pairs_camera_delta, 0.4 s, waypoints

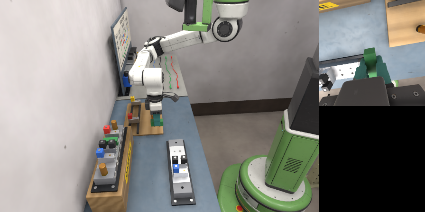R -11 71 911, 5 82 56, -3 -56 83, 21. Base. Camera 1576, -5 -82 -56

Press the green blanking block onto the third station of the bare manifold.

position x=+78 y=+73 z=-94 rotation rx=-0.1 ry=+0.0 rz=+0.0 grip=-21 | base forward=+0 left=+0 turn_left=+0.0
